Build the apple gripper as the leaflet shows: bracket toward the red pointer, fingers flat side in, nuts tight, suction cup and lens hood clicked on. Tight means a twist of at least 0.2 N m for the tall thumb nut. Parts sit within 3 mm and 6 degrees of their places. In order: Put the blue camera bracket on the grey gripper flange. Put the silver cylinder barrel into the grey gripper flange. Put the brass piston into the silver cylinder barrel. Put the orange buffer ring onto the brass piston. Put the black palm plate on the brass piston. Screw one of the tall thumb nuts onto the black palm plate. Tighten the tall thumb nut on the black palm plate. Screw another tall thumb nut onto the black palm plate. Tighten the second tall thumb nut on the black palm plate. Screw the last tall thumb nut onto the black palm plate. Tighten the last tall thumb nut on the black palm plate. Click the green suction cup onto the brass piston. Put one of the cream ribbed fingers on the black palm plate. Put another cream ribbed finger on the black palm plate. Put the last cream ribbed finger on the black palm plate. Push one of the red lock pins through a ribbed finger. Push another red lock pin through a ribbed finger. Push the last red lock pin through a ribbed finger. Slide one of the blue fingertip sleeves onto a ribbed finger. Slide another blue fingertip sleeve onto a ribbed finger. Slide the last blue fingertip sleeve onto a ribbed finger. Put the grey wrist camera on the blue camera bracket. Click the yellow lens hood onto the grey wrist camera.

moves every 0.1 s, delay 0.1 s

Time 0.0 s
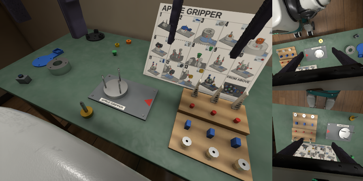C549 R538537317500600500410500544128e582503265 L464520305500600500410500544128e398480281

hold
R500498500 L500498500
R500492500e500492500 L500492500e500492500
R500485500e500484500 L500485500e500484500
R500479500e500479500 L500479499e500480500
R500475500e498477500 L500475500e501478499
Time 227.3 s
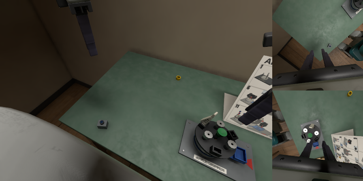C549 R584579294499600500576500565041e622513229 L463554342500600500545500411036e400515314

R552506484500493499500e511509467
R551506484500493499500e509510470
R551507483500492500500
R552506484500492500500
R551506484499492499500
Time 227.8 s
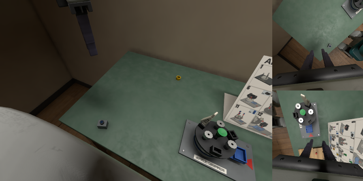C549 R613582285499600501566500575041e629519211 L463554342500600500545500411036e400515314

R551506484499492499500
R551506484500493499500
R552506484500493499500
R551507483500492499500e500501491
R550509484500492499500e500502495
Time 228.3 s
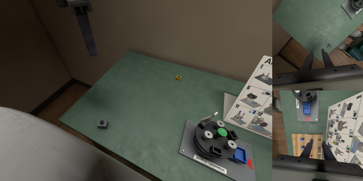C549 R642586276499600500554501584041e630525202 L463554342500600500545500411036e400515314

R548513485500493499500e501505501
R538519488500494499500
R521522494
R508518498500499499500
R502509500
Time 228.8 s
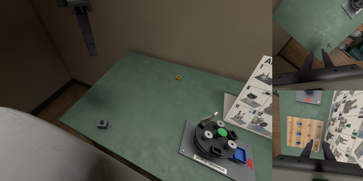C549 R664594269499600500544500590041e630527202 L463554342500600500545500411036e400515314

hold
hold
hold
R499511501
R499523501
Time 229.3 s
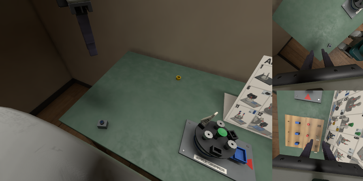C549 R664596269500600500544500590041e630528202 L463554342500600500545500411036e400515314

R499529501
R500528501
R500527500
R500524500
R500514500
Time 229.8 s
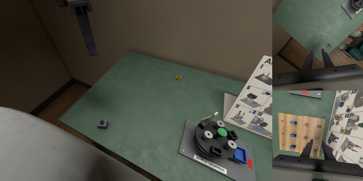C549 R664611269500600500544500590041e631532203 L463554342500600500545500411036e400515314

hold
hold
hold
hold
R500500500500500500460
hold
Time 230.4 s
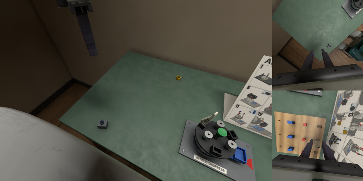C549 R664614269500600500544500590041e631533203 L463554342500600500545500411036e400515314

hold
hold
hold
hold
R500495500
R500486500
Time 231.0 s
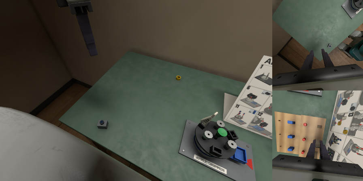C549 R664614269500600500544500590017e631533203 L463554342500600500545500411036e400515314

R498478501500501500500
R493475501500503500500
R482475502500508500500
R467477503500515500500e499491489
R456481504500520500500e499491490
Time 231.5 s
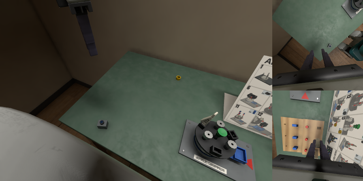C549 R660603270500600500550500587017e631530200 L463554342500600500545500411036e400515314

R451485504499522501500
R450488504499522501500
R450489504500522501500
R449490504500523501500
R449489505500523501500
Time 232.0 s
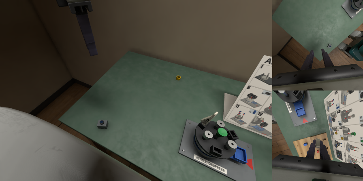C549 R634594272501600500580499560017e630527197 L463554342500600500545500411036e400515314

R450489505500523501500
R450489505500523501500e499489513
R449490505500523501500e498487518
R450489505500523501500e497487521
R450489505500523501500e497488522
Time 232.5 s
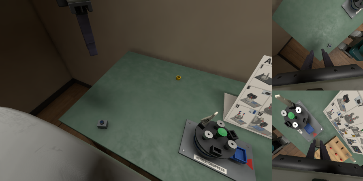C549 R606589274501600500598499520017e630522203 L463554342500600500545500411036e400515314

R450489505500523501500e495485525
R450490504500523501500
R450491504500523501500
R453496504500522501500
R458502504500520501500
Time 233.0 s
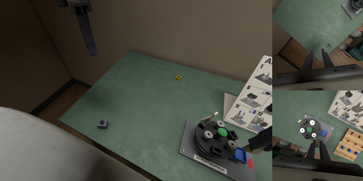C549 R578583276501600500597499477017e626514219 L463554342500600500545500411036e400515314

R470510503500514501500
R486517501500507500500
R496516500e499502505
R500508500
hold
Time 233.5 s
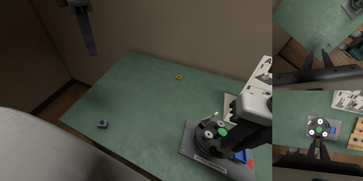C549 R565588277501600499590499456017e621512230 L463554342500600500545500411036e400515314

hold
R501502501501500500500
R501505501
R500506501
R500505501
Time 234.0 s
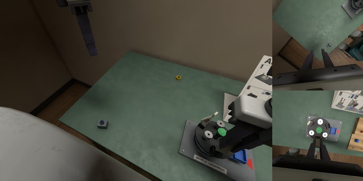C549 R565590277500600500590500456017e622512229 L463554342500600500545500411036e400515314

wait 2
R500500500
hold
R500501500
R500507500
R500512500
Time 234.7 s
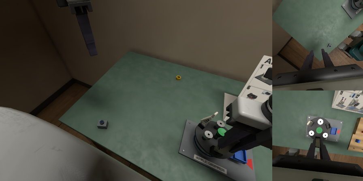C549 R565591278500600500590500456017e622513230 L463554342500600500545500411036e400515314

R500511500
R500508500
hold
hold
hold
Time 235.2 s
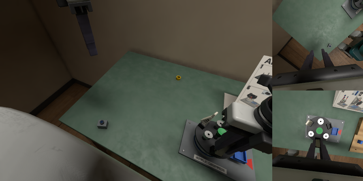C549 R565596278500600500590500456017e622515231 L463554342500600500545500411036e400515314

R500501500500500500524
hold
hold
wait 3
R500493500
R500480500
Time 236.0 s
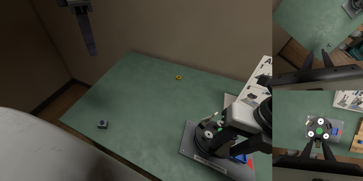C549 R565596278500600500590500456041e622515231 L463554342500600500545500411036e400515314

R501469500
R501465500
R509469499500504500500
R524478497500510501500e506495476
R538488494500515501500e510502467
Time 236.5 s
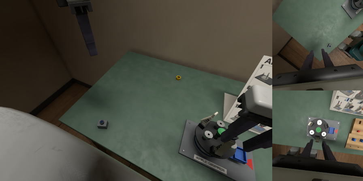C549 R567581277501600501589500454041e622510226 L463554342500600500545500411036e400515314

R548497492499518500500
R552502492499520499500
R553504493500521499500
R553506492500521499500
R553506492500521500500
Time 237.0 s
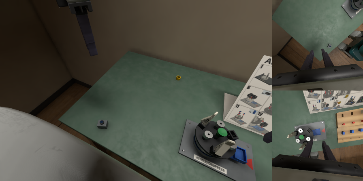C549 R592579274500600501568501427041e628515207 L463554342500600500545500411036e400515314

R553506492500521500500
R553506492499521499500e501508481
R553506492499521499500e500505486
R553505493500520499500e500505489
R553506493500520499500
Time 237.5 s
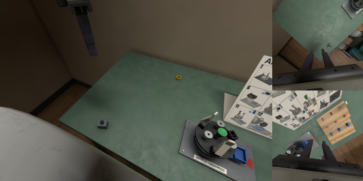C549 R622582269499600500533500406041e629522195 L463554342500600500545500411036e400515314

R553506493500521499500
R553506492500521499500
R553505493500521498500
R553505494500521499500
R553506494500520499500
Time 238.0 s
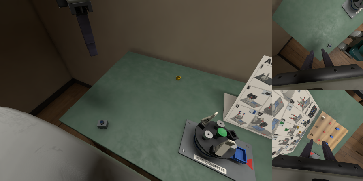C549 R651585265499600500494500400041e630524193 L463554342500600500545500411036e400515314

R552509494500520499500
R550513494500519499500e500499522
R539518496500515498500e500500520
R522522499500508498500
R509518501500503498500
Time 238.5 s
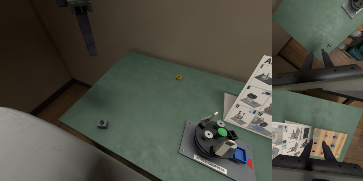C549 R678592261499600500459500409041e630524204 L463554342500600500545500411036e400515314

R503508501
hold
hold
R500500501500500500500
R500502501
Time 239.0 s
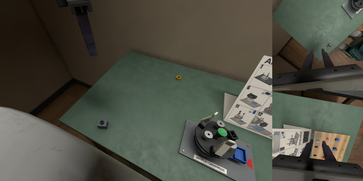C549 R680596261500600500456500410041e630526205 L463554342500600500545500411036e400515314

R499512500
R498522500
R499528500
R500529500
R500527500
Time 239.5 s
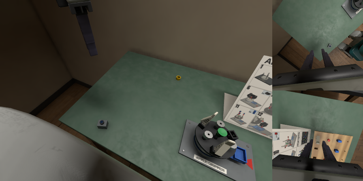C549 R680605261500600500456500410041e630529205 L463554342500600500545500411036e400515314

R500523500
R500513500
R500504500
hold
hold
R500500500500500500460
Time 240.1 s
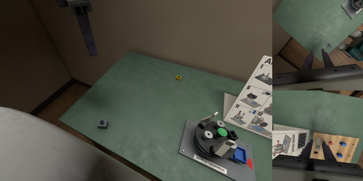C549 R680614261500600500456500410041e631532206 L463554342500600500545500411036e400515314

hold
hold
hold
hold
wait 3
R500495500
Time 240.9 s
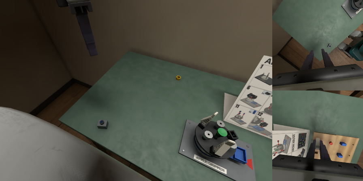C549 R680614261500600500456500410017e631532206 L463554342500600500545500411036e400515314

R500486500
R498478501
R493474503500499500500
R482475506500497501500
R468478510500495501500
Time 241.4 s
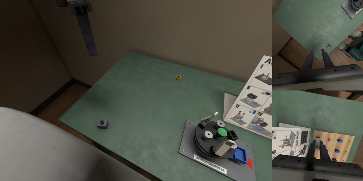C549 R677604262500600500457500410017e631529204 L463554342500600500545500411036e400515314

R458481513500494500500
R453485514500493500500
R452488514499492501500e499493496
R452489515499492502500e499493501
R451489516500492501500e499493503
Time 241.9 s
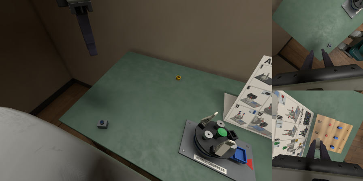C549 R653595269501600500470500405017e630526198 L463554342500600500545500411036e400515314

R451489515500493501500
R452489515500493501500
R452489515500492501500
R452489515500492501500
R452489515500492501500
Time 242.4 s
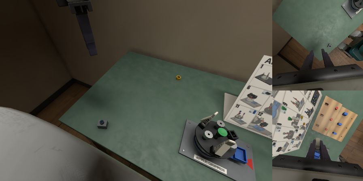C549 R626589278500600500484500401017e630522202 L463554342500600500545500411036e400515314

R452489515500493501500e496486521
R452489515500493501500
R452489515500492501500
R452491515500492501500
R454496514500493501500
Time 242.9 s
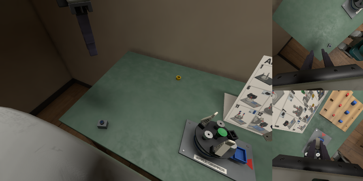C549 R600583286500600500498500400017e627515214 L463554342500600500545500411036e400515314

R459502513500494500500
R471510509500495500500
R486517504e497501510
R497516501
R500507500501500501500
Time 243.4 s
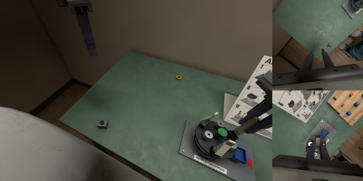C549 R584588290500600499507499400017e623513227 L463554342500600500545500411036e400515314

hold
R500500500
hold
R500502500
R500505501
R500507501500500499500
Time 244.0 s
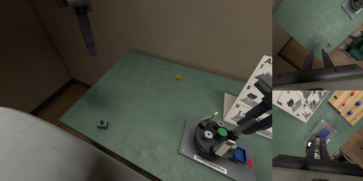C549 R584589290500600500507500400017e623514226 L463554342500600500545500411036e400515314

R500506500
R500504500
hold
hold
hold
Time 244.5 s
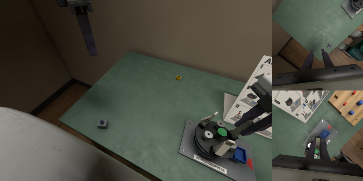C549 R584592291501600500507500400017e623515227 L463554342500600500545500411036e400515314

R500506500
R500512500
R500512500
R500508500
R500504500
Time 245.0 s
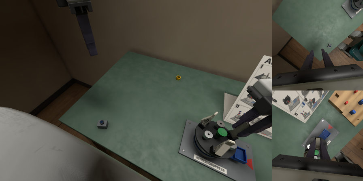C549 R584595290501600500507500400017e624516228 L463554342500600500545500411036e400515314

hold
hold
R500502500500500500519
hold
hold
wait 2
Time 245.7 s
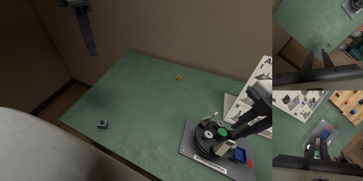C549 R584596291501600500507500400029e624517228 L463554342500600500545500411036e400515314

hold
R500498500
R500487500
R500474500
R500467500
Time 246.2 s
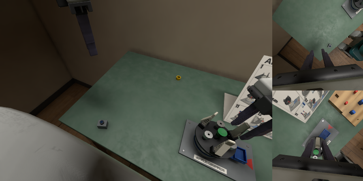C549 R584594290501600500507500400036e623516228 L463554342500600500545500411036e400515314

R502467499
R513477494500500496500
R525490487500500490500e501491487
R537504481500500486500e504496482
R545513479501500483500e506503480
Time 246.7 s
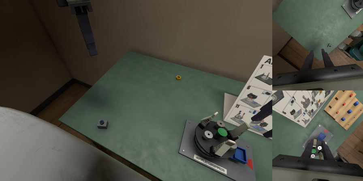C549 R592581287511599501507500400036e623510223 L463554342500600500545500411036e400515314

R548519477501500481500e507507479
R548520477501500481500
R547519477501500482500
R546519477501500482500
R546520477501500481500
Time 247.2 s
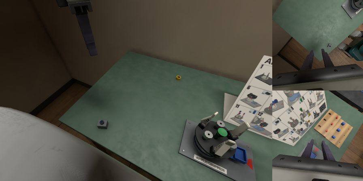C549 R618591274543590503507500400036e628515210 L463554342500600500545500411036e400515314

R545521477501500482500
R543523478501500483500e504524482
R538526481500500484500e504528486
R525527488500500490500
R511524494500500495500
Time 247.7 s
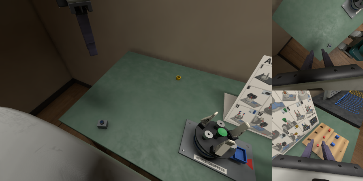C549 R641604263569573505507500400036e630527200 L463554342500600500545500411036e400515314

R503514498
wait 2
R500500500
R500501500
R500508500
R499516500e501512503
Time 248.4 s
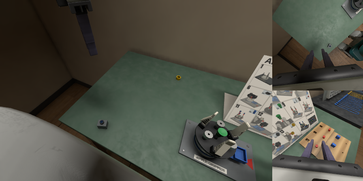C549 R642609262570571505507500400036e631530201 L463554342500600500545500411036e400515314

R499519501
R500517500
R499509500501500500500
R500503500
hold
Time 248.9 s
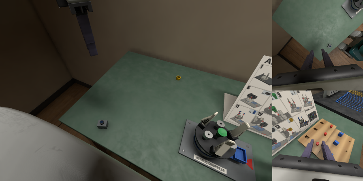C549 R642617262571571505507500400036e631535203 L463554342500600500545500411036e400515314

hold
R500500500500500500464
hold
hold
hold
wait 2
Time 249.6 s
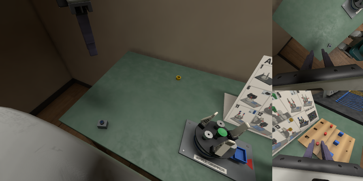C549 R642617262571571505507500400017e631535203 L463554342500600500545500411036e400515314

R500498500
R500490500
R499481500500500501500
R496478503499500505500
R492479506499500509500
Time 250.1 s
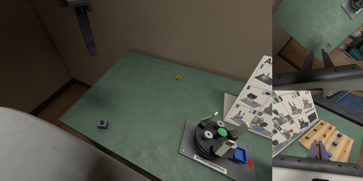C549 R642613262570571505507500400012e631534201 L463554342500600500545500411036e400515314

R486485511499501516500
R480491515498501522500
R476495517498500525500
R475497517499499526500e499493504
R475497517499500526500e500494504
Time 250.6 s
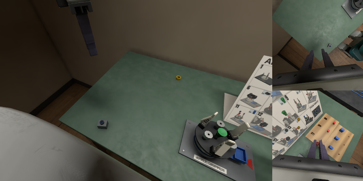C549 R633606268543590502506499400012e631530199 L463554342500600500545500411036e400515314

R475497517499500526500e500497508
R474498517499500526500e500498510
R475498517499500526500
R475497517499500526500
R474496516498500526500
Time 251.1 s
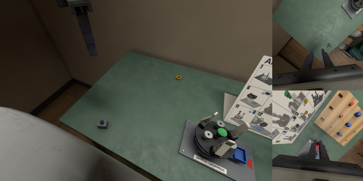C549 R619604278495600499507500400012e630528204 L463554342500600500545500411036e400515314

R475496516498500526500
R475496517499501526500
R476496517499501526500
R477497516499500525500
R481500514499500520500
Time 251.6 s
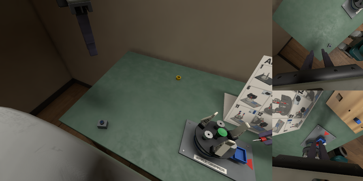C549 R606602287448585496507499400012e629533217 L463554342500600500545500411036e400515314

R486504510499500514500
R487509504500500507500
R488511500500501502500
R493507499
R498503499500500500500
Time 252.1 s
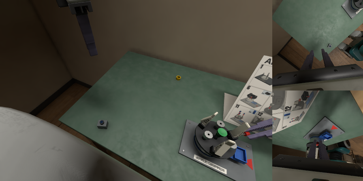C549 R597605291430571495507500400012e627540224 L463554342500600500545500411036e400515314

hold
hold
R497499500
R494499500
R494499500
